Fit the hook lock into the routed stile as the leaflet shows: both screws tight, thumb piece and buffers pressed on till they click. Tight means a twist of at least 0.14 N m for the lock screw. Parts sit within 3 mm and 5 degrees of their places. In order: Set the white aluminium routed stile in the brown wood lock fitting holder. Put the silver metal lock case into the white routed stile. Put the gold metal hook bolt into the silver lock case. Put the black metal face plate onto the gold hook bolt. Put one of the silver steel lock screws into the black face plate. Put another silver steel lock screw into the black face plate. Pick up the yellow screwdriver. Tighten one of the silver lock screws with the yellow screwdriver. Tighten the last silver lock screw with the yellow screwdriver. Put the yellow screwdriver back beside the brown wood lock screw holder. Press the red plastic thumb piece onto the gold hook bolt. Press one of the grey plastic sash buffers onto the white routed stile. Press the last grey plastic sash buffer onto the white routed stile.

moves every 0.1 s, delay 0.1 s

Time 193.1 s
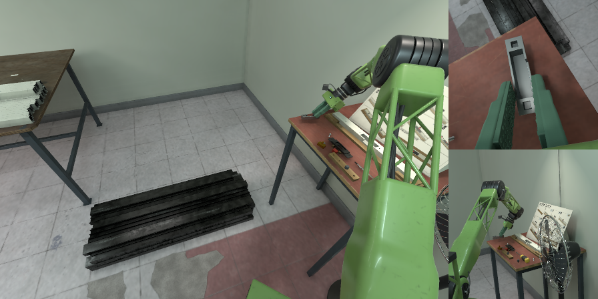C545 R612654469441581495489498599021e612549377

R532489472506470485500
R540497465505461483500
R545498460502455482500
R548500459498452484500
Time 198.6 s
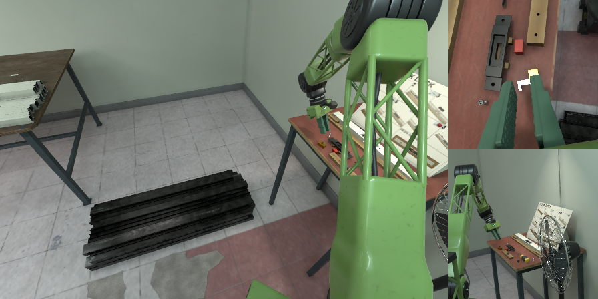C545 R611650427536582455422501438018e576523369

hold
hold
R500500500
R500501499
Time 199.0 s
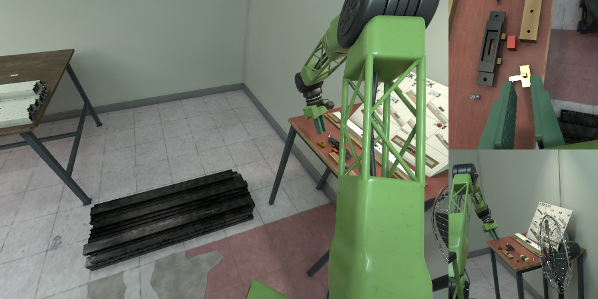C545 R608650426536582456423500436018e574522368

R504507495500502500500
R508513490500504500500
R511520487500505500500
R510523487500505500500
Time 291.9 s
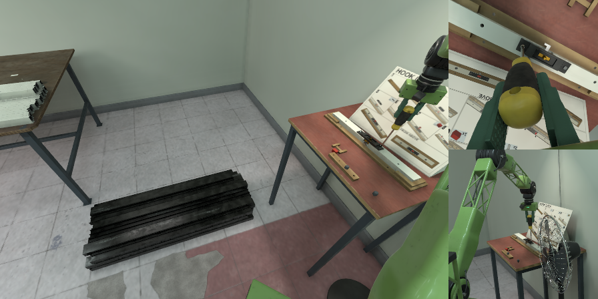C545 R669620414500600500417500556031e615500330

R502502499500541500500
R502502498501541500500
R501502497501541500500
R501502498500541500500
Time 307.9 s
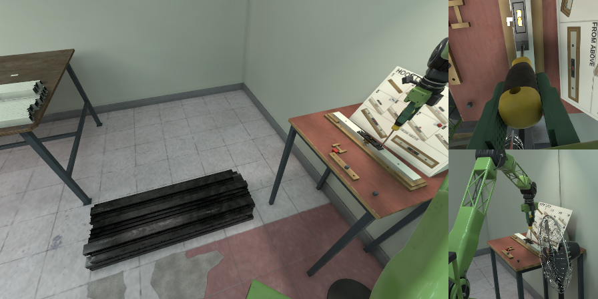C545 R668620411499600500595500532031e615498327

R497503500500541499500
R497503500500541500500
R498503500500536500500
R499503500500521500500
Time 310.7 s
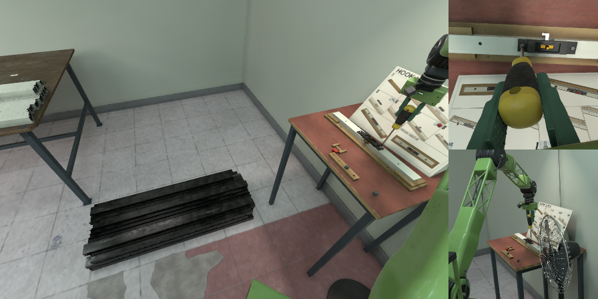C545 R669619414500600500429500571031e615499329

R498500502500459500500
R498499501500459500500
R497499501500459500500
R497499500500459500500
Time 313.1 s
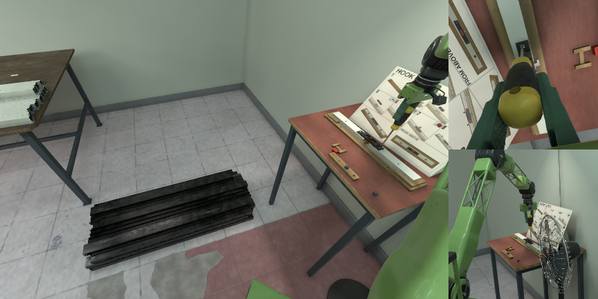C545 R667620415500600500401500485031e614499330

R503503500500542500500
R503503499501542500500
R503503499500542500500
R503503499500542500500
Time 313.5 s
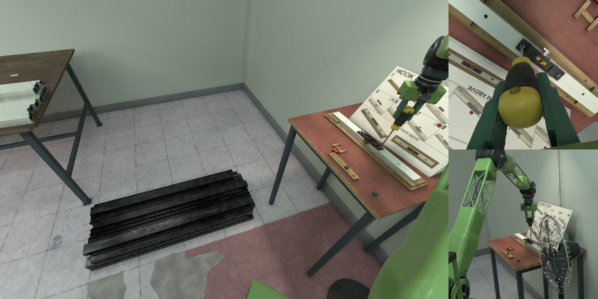C545 R668620415500600500411500545031e615500330

R502503499500542500500
R502503498501542500500
R502503498501542500500
R502503498501542500500
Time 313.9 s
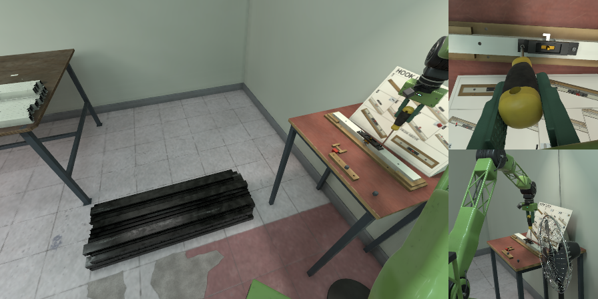C545 R669620414500600500447500585031e615500330

R501503498500542500500
R500503497500542500500
R500503497501542500500
R499503497501542500500
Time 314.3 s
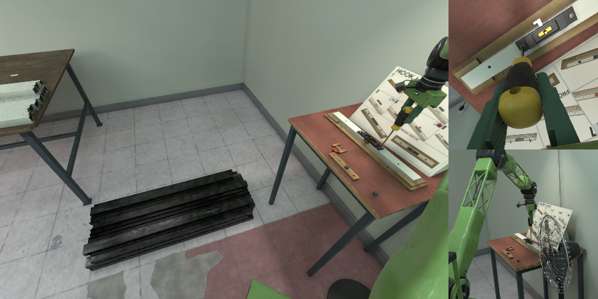C545 R670620412500600500514500599031e616499329

R499503498500542500500
R499503498500542500500
R498503498500542500500
R498503498500542500500
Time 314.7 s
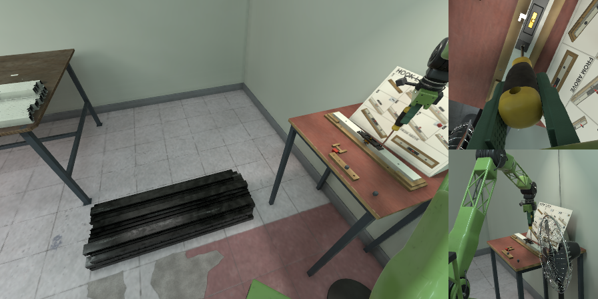C545 R669620411500600500569500572031e615498328

R498503499500542500500
R497503499500542500500
R497503500500541500500
R497503500500541500500
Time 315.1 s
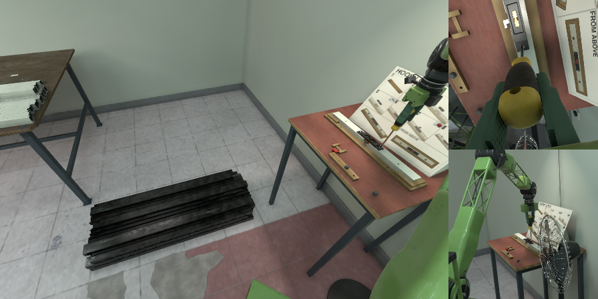C545 R668620411500600500598500519031e615498327

R497503500500541500500
R497503501500537500500
R498503501500522500500
R500503500500508500500
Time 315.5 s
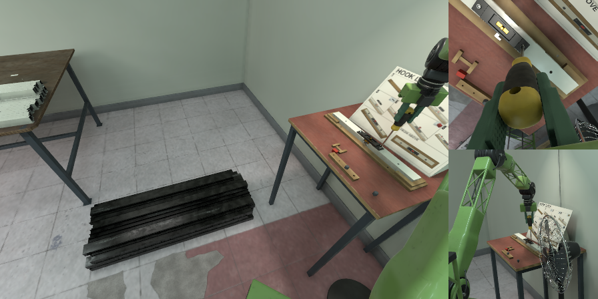C545 R667620411500600500596500471031e614498327

hold
hold
R500501500500496500500
R501500500500492500500
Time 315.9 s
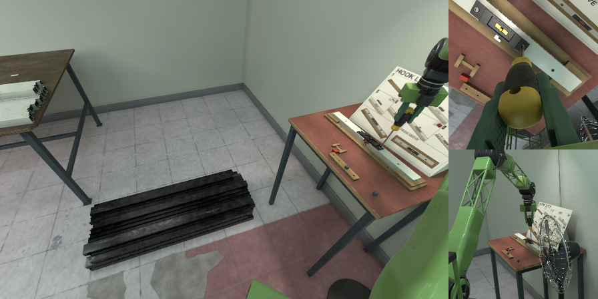C545 R667620411500600500596500472031e614497327

R501497500500493500500
R501495500500493500500
R501496500500481500500
R502499500500467500500
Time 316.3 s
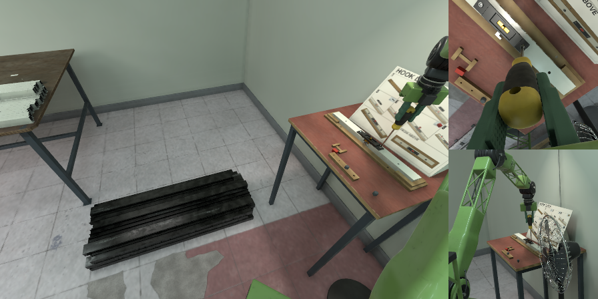C545 R667619411500600500599500490031e614497327

R503500500500461500500
R503499500500460500500
R503500501500460500500
R502500501500460500500
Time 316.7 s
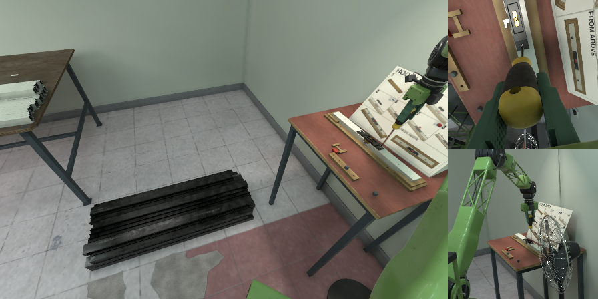C545 R668619411500600500588500548031e614498327

R502500502501460500500
R502499502501460500500
R502500503500459500500
R501500503500459500500
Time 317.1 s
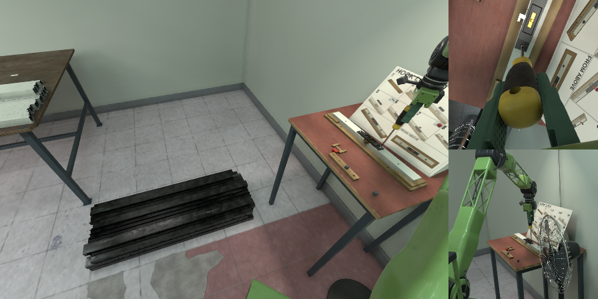C545 R669619412500600500545500589031e615498327

R501500503500459500500
R501500503500459500500
R500500503500459500500
R499500503500458500500
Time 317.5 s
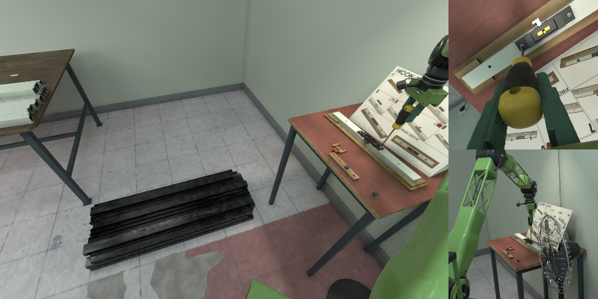C545 R670619413500600500492500600031e615499328

R499500502500458500500
R499501503500459500500
R498500502500459500500
R497499502500459500500
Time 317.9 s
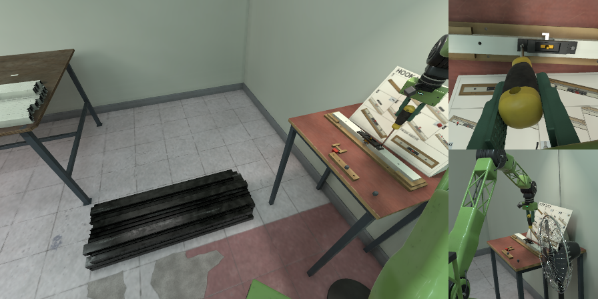C545 R669619414500600500429500571031e615499329

R498499502500459500500
R498500501500459500500
R497500501500459500500
R497500500500459500500
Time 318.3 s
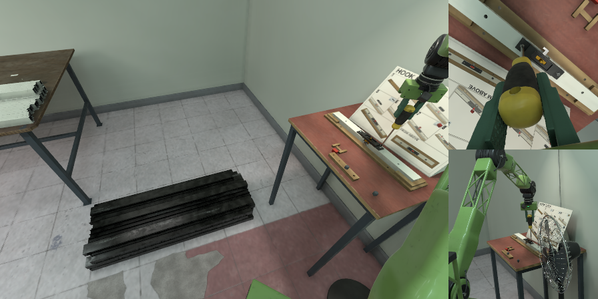C545 R668619415500600500401500516031e614499329

R497500500500459500500
R497500499500459500500
R497499499500459500500
R498500499500459500500
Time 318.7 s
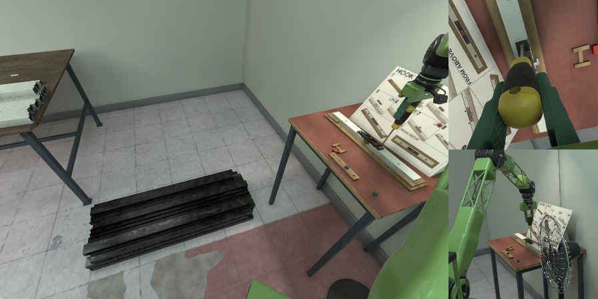C545 R667619415500600500410500456031e614499329

R498500498500458500500
R497500498500458500500
R498500498500459500500
R499502498500459500500
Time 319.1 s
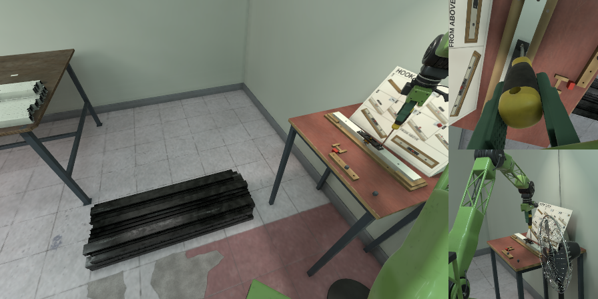C545 R666619414500600500453500412031e613498329

R499502497500463500500
R499503499500483500500
R500504501500506500500
R501504502500525500500
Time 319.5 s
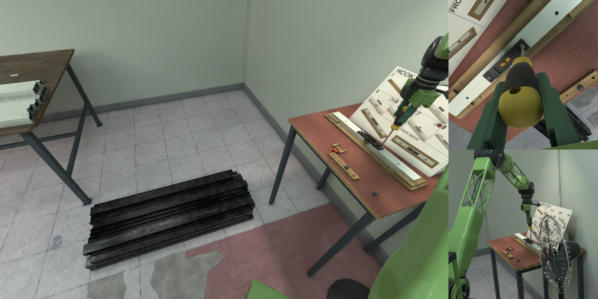C545 R665620413500600500478500403031e613498329

R501503502500536500500
R501503502500541500500
R502503502500542500500
R502503502500542500500
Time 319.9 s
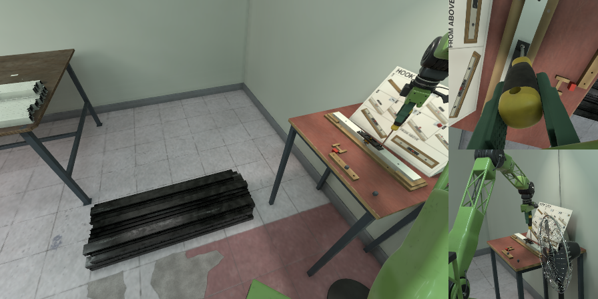C545 R666620414500600500434500425031e613499329

R503503502500542500500
R503503501500542500500
R503503501500542500500
R503503500500542500500
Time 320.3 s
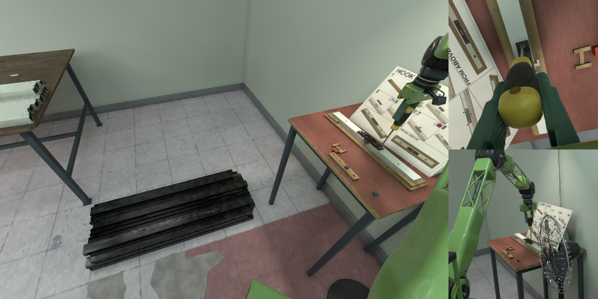C545 R667620415500600500403500477031e614499330

R503503500500542500500
R503503499501542500500
R503503499500542500500
R503503499500542500500
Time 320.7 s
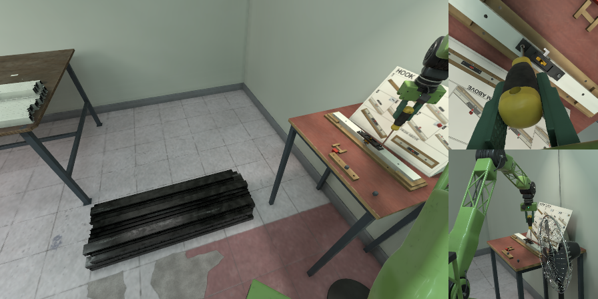C545 R668620415500600500407500538031e615500330

R503503498500542500500
R502503498501542500500
R502503498501542500500
R501503498500542500500
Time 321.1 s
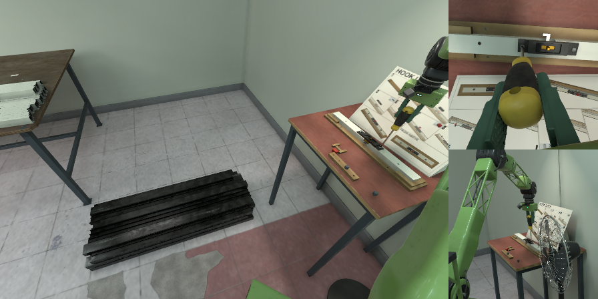C545 R669620414500600500453500588031e615500330

R501503497500543500500
R501503497501543500500
R500503497501542500500
R499503498500542500500
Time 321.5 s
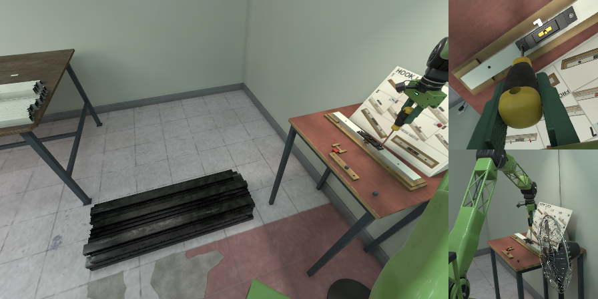C545 R670620412500600500514500599031e616499329

R499503498500542500500
R499503498500542500500
R498503498500542500500
R498503499500542500500
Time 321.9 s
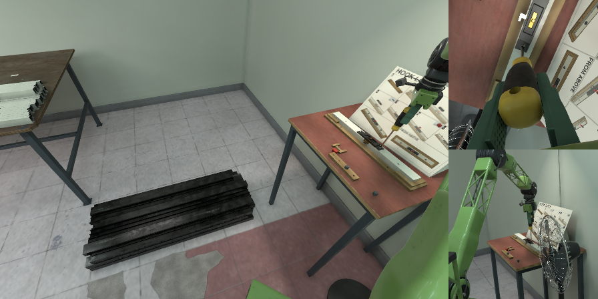C545 R669620411500600500569500573031e615498328

R498503499500542500500
R497503499500542500500
R497503499500542499500
R497503500500541500500
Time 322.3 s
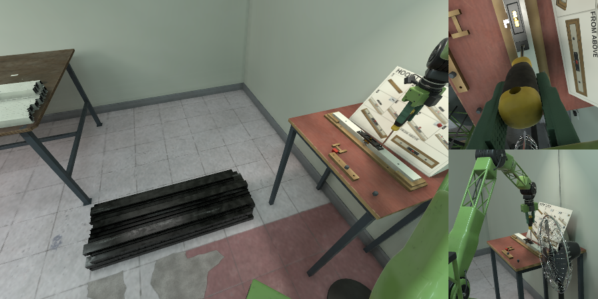C545 R668620411500600500598500519031e614498328

R497503500500541500500
R497503500500537500500
R498503500500522500500
R500503500500508500500
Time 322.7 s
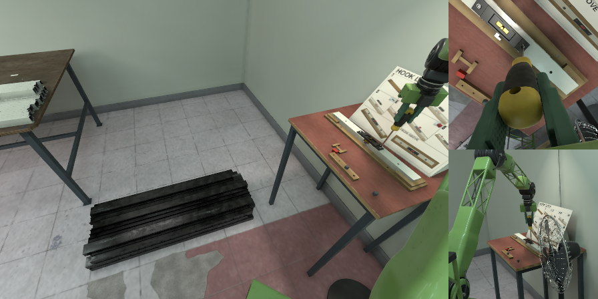C545 R667620411500600500596500471031e614497327

hold
hold
R501501500500496500500
R501500500500492500500
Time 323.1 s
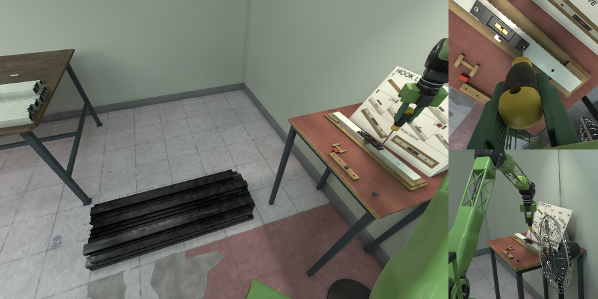C545 R667620411500600500596500471031e614497327

R501497500500493500500
R501495500500493500500
R501496500500481500500
R502499500500467500500
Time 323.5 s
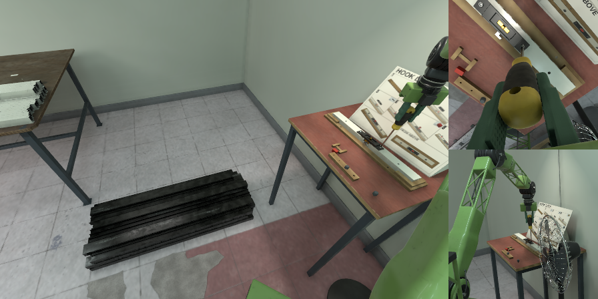C545 R667619411500600500600500490031e614497327

R503500500500460500500
R503500500500459500500
R503500501500459500500
R502500502500459500500
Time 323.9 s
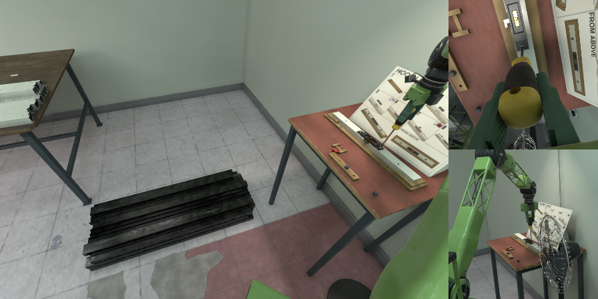C545 R668619411500600500591500542031e614497327

R502499502500459500500
R502499502500459500500
R502500503500459500500
R502500503500459500500
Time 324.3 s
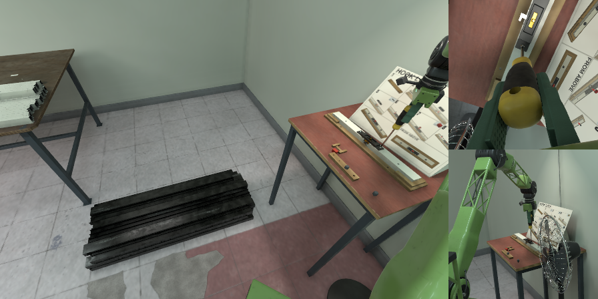C545 R669619412500600500542500591031e615498328

R501500503500459500500
R500500503500459500500
R499501503500459500500
R499500503500459500500
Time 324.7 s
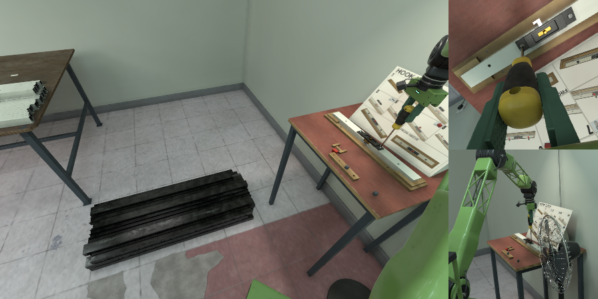C545 R670619413500600500489500599031e615499328

R499500503500459500500
R499500502500459500500
R499500502500459500500
R498499502500459500500
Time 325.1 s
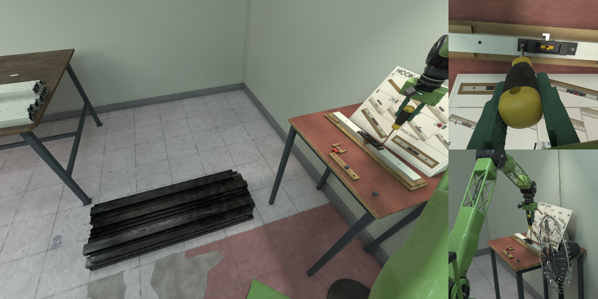C545 R669619414500600500433500575031e615499329

R497501502500459500500
R497502501500459500500
R498503501500466500500
R499504500500488500500
